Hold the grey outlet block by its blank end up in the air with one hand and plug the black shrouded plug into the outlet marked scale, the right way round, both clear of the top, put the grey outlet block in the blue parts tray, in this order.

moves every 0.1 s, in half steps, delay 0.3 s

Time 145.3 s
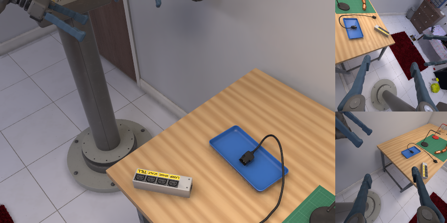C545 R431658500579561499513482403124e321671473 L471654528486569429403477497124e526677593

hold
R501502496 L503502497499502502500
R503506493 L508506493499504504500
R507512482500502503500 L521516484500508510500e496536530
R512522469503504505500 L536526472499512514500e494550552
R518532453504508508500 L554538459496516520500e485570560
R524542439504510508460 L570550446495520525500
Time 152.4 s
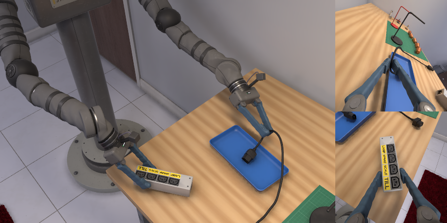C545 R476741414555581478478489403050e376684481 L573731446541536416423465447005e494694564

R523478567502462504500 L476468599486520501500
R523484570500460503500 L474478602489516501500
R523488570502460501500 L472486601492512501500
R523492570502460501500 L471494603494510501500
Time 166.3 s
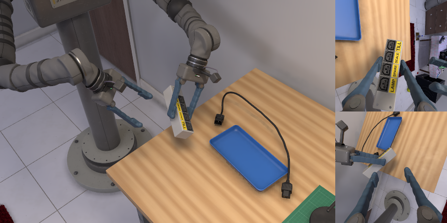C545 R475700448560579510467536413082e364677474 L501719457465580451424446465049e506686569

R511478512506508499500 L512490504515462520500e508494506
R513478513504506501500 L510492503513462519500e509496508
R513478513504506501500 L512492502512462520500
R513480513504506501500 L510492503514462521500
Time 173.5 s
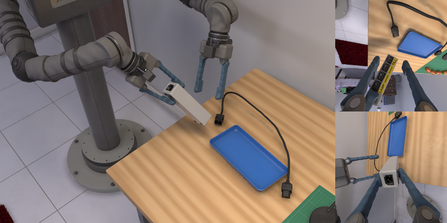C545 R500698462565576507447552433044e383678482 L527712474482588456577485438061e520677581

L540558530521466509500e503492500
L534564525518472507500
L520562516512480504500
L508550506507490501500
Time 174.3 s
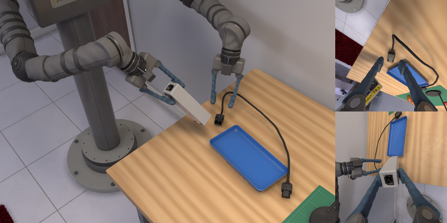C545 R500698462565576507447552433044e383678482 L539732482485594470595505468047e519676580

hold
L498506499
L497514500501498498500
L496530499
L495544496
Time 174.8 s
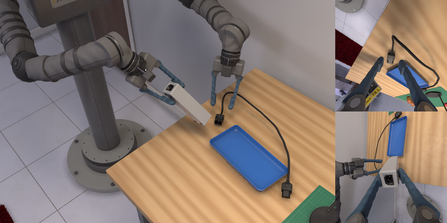C545 R500698462565576507447552433044e383678482 L539733482486594470595504468047e519677580

L495554493
L495554493
L497542495498498499500
L497530497
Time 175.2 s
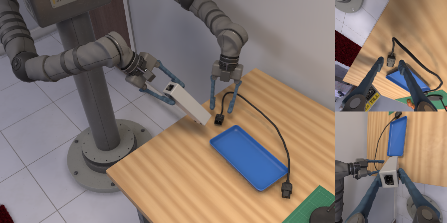C545 R500698462565576507447552433044e383678482 L539739482486595471595504469047e518679579

L498516499
L500508500500500500500
hold
hold
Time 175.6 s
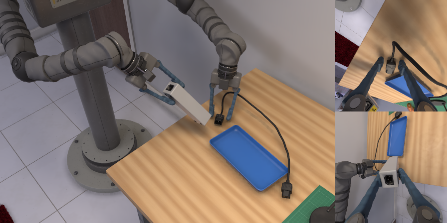C545 R500698462565576507447552433044e383678482 L538746481487595470595504469047e515682578

hold
L500500500500500500460
L500500500500500500460
L500500500500500500460
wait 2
L500500500500500500469
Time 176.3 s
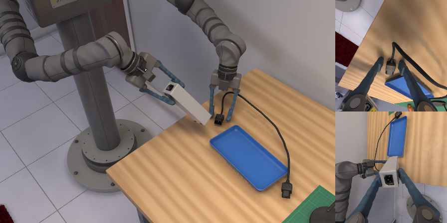C545 R500698462565576507447552433044e383678482 L538747481487595470595504469047e515683578

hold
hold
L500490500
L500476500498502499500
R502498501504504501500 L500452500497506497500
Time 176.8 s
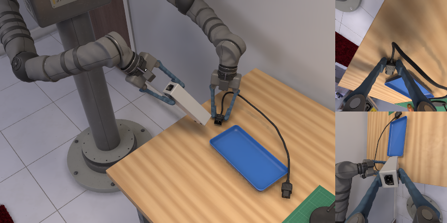C545 R500698462565576507447552433044e383678482 L538747481487595470595504469028e515683578

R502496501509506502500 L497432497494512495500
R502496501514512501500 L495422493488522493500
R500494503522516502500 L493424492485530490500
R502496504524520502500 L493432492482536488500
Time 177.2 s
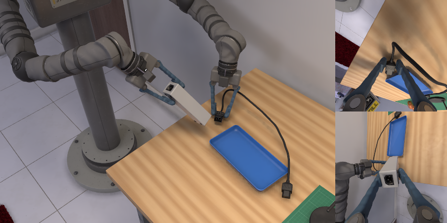C545 R501698462565576507446552434044e383678482 L538742481487594469595502467030e516682579

R502494504527520501500 L496444489480538486500
R502494504526520503500 L494454488479538485500
R502494501527520504500 L497462487479538485500
R503494503526520503500 L497466487480538484500
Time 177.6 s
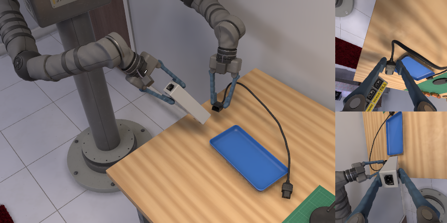C545 R501697463565576511439559447044e385677482 L537728479487592463587492451029e520678582

R503494503526520503500 L499470486480538484500
R502494504525520505500 L499470486480538484500
R502494504526520506500 L499472486480536484500
R502492504525520505500 L499474486480536481500
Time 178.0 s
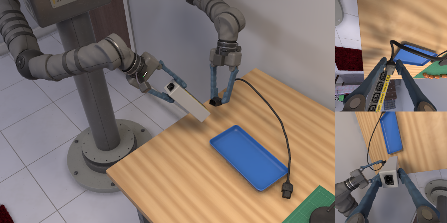C545 R501696463564575515432565466044e387677483 L536722477486588455571477434029e522677586

R502494501525520505500 L499476486480536481500
R500494503525518505500 L501478486480536481500
R503494503525518507500 L501478486480536481500
R503494503525518507500 L503478484479536478500
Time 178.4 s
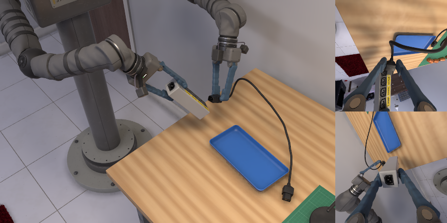C545 R502696464564574519427567485044e388676484 L536717475484584447551461423029e524677588

R502496504525518507500 L500478484479536478500
R500496503525520507500 L500478484479534478500
R502494501525520507500 L500480484479534478500
R502494501525518507500 L501480486479534478500
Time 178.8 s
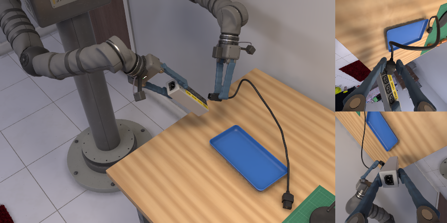C545 R502695465563574524423564504044e390675485 L536713472482579441527446420029e524676589

R503494503524518509500 L500480484479534478500
R502496504522518508500 L500480484479534478500
R502494504522518508500 L500482484479534478500
R500496503524518509500 L499482486478534477500
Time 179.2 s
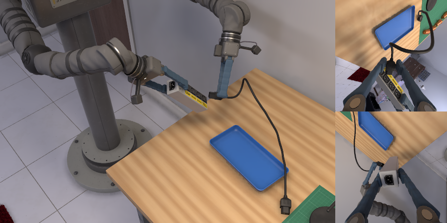C545 R502694465562573528422558523044e392673485 L536709469479574436502435424029e524676589

R502494501524518509500e516492508 L496482486478534477500
R502494501524516509500 L493484489478532477500
R502494504522516508500 L489484491479530478500
R502496501519514508500 L484488497481528479500e497512503
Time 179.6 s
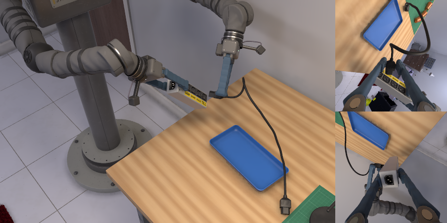C545 R503693465562572531422549540044e394672486 L536706466475568431477427436029e524676588

R502496501516512508500 L477492502484524485500
R502496501512508504500 L475498508489516488500
R499496502506506502500 L477502510494510495500
L485502509
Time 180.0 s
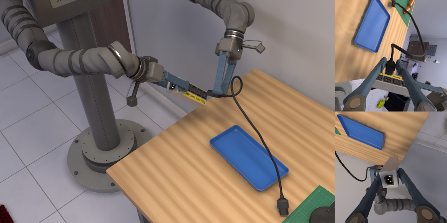C545 R503693466561571535424539553044e396671487 L534703465471563428456425451029e524677588

L492500504
R500500500503500500500
hold
hold
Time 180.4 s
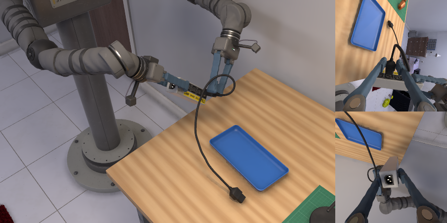C545 R503693466561571536426535557044e397670487 L531703466469562428450425457029e524679591

hold
hold
hold
hold
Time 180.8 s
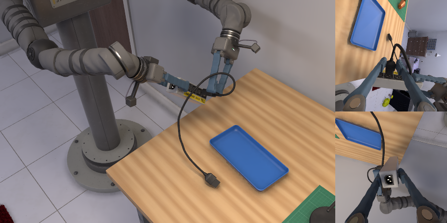C545 R503693466561571536426535557044e397670487 L530703467469562428450424457029e524679591

hold
L499500502497500500500
L497502500494500501500
L494504501492500504500
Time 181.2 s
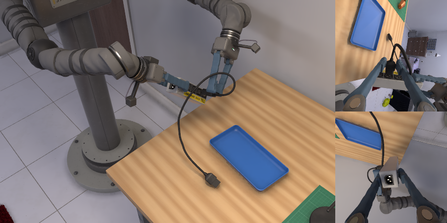C545 R503693466561571536426535557044e397670487 L530703467469562428450424457029e524679591

L493504502489502504500
L493500502489502504500
R500498500 L495502503490500502500
hold
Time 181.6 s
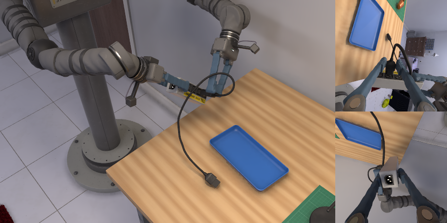C545 R503693466561571536426535557044e397670487 L530704467468559426451423460029e524681592

hold
hold
L496500502499502502500
L495500503
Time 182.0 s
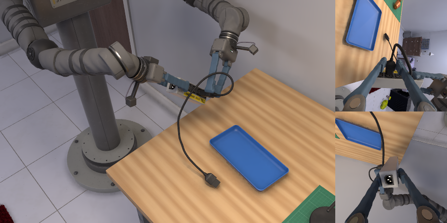C545 R503693466561571536426535557044e397670487 L529704467467554423452420464029e523684594

L491502505499502502500
L491502505
L491502505
L493502505
L493502505
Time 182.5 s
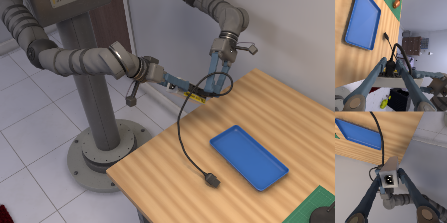C545 R503693466561571536425535557044e397670487 L528704467466554423452419465029e523685595

L495502503
L495500503
L495500503
hold
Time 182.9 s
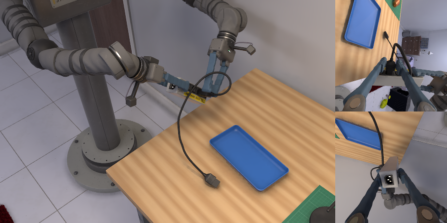C545 R503693466561571536425535557044e397670487 L527705468466553423452419465029e523686596

hold
hold
L496502502500502503500
L489506507505502509500
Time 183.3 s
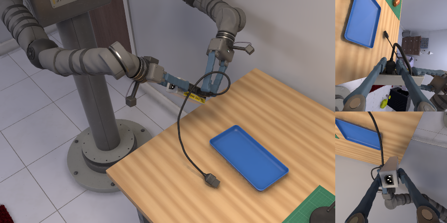C545 R503693466560571537425534557044e397670487 L526705469466553423452419465029e523686597

L484510510509500515500
L479506514502498501500
L477502515493498489500
L479504514497500497500
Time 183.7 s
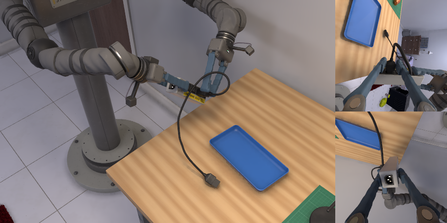C545 R503693466560571537425534557044e397669487 L525705469464553424455418464029e523686597

R507496495497504495500 L482508509509500515500
L481508508507502511500
L478502511498500496500
L478504511500500503500
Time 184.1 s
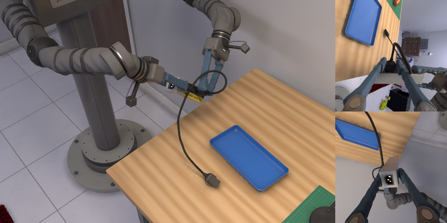C545 R502693467558572539423532556044e398668487 L523706471467553422454419464029e523688601

L480510509510502519500
L479510506507504513500
L478504508500502497500
L478504508503502503500
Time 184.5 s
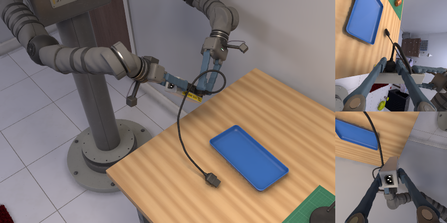C545 R502693467556572540422530555044e398666487 L522706472468553422457418463029e523689602

L482508506510504516500
L481508505505506509500
L479502506495504493500
L479504506500504500500
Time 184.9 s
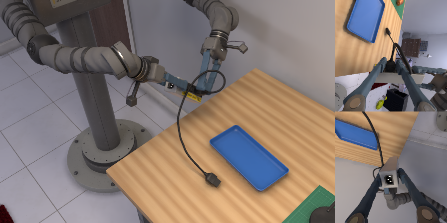C545 R501693467556573541421530554044e399666487 L522706473467554422459418461029e523689603

L481508505509504515500
L481508505504504508500
L479502506495504493500
L479504506500504500500
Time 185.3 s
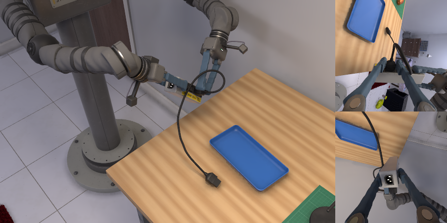C545 R501693467555573540421530554044e399666487 L522706473466554423459418461029e523689603

L481508505509506515500
L481508505504504508500
L479502506495504493500
L479504506498504499500
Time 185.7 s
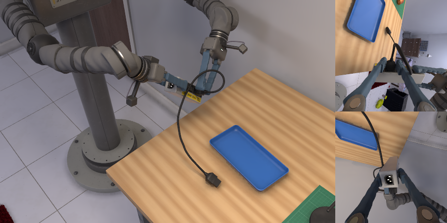C545 R501693467555573540421530554044e399666487 L521707473466554423459418460029e524689603

L481508505509504515500
L479508506504504508500
L479502506495504493500
L479504506498504499500
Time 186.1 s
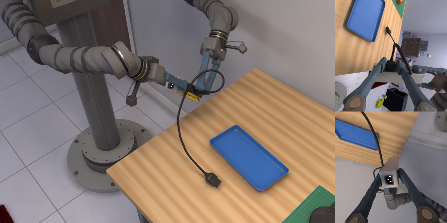C545 R501693467555573540421530554045e399666487 L521707473466554423459418461029e524689603

L481508505509506515500
L481508505504504508500
L478502508495504493500
L479504506498504499500
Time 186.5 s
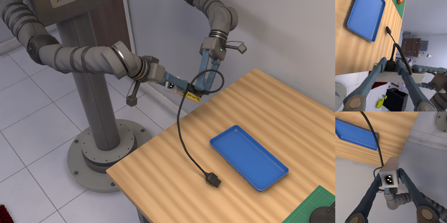C545 R501693467555573541421530554045e399666487 L521707473466554423459418461029e524689603

L481508505509506515500
L481508505504504508500
L479502506495504493500
L478504508498504499500
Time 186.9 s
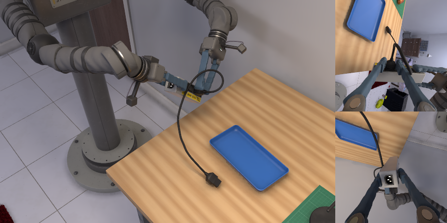C545 R501693467555573541421530554045e399666487 L521707473466554423459418461029e524689604

L481508505507504513500
L479508504504504508500
L479502506495504493500
L479504506500504500500
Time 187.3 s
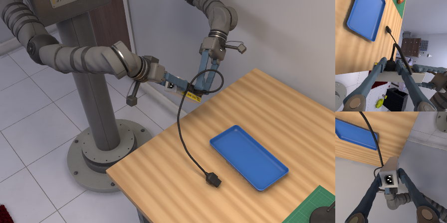C545 R501693468555573541421530554045e399666487 L520707474466554423459418461029e524688604

L479508506509504515500
L481508505504504508500
L479502506495504493500
L479504506500504500500
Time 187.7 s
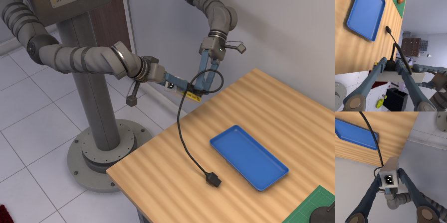C545 R501693468555573541421530554045e399666487 L520707474466554423459418461029e524688604

L479510506509504515500
L479510504509504515500
L479506506502504504500
L479502506498504499500
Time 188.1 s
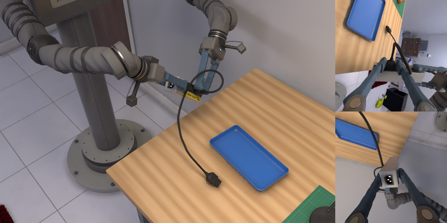C545 R501693468555573541421530554045e399666487 L520707474466554423459418461029e524688604

hold
hold
L481506505502504501500
hold
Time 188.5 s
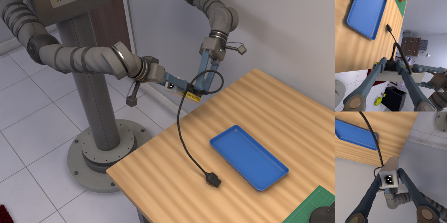C545 R501693468555573541421530554045e399665487 L520707474465554423461417460029e524688604

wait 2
L493502499500502500500
L488502498500504500500
L492502494500504497500
L496502492498504496500
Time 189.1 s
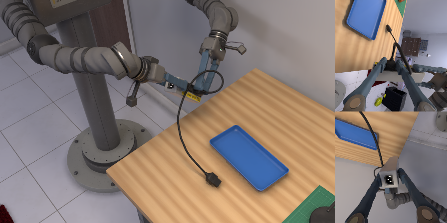C545 R501693467555573541421530554045e399666487 L520707474465554423460417460029e524688604

L503500487495504493500
L508498484496504492500
L509498486496502492500
L507498488498500493517
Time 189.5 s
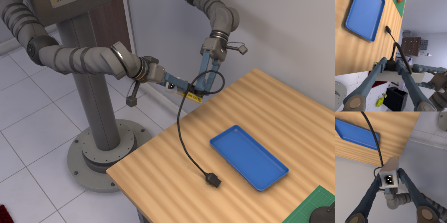C545 R502693467557572539422532555045e398667487 L521706472466553423458418462029e524688602

hold
hold
hold
L501500498
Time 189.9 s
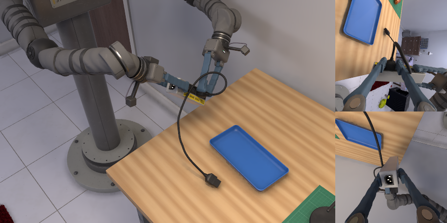C545 R503693466560571536425535556045e397669487 L523706470466553422454419464029e524687600

L501500498500500500500
hold
hold
hold
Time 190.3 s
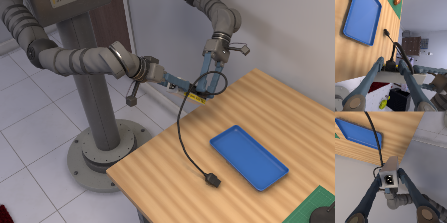C545 R503693466561571536425535557044e397670487 L523706470467553422453419464046e524687600

hold
L504494508
L508488519
R497500500500498497500 L515476535497504497500
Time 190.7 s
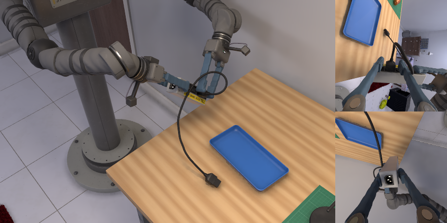C545 R503693466561571536425535557044e397670487 L523706470466553422453419465046e523687599

R497500500499496494500 L519464549495510493500
R496502499496490489500 L525456561492520488500
R494504501495486483500 L525452564490528484500
R493506499492484481500 L525458559488534480500
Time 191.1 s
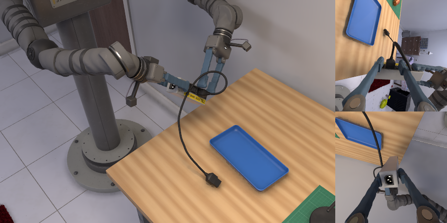C545 R503693466561571536425535556044e397670487 L525703474466553422452419466046e525686602

R493508499494484479500 L519464549485536477500
R493506499492484478500 L514472540485536477500
R492506501492482478500 L510478532482534478500
R492508501490482477500 L508482525482534478500
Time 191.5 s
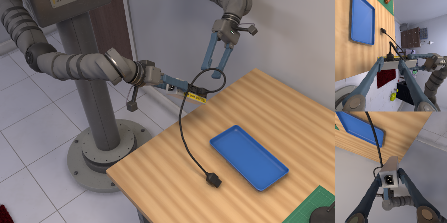C545 R502694466564566539425544548044e395673487 L529695484459552425439423480046e529681610

R492508501490482474500 L508486522482534478532
R492508501490484474500 L510488519482534478500
R490508500490484474500 L507490516482534478500
R490508500489484476500 L504494511479534478500
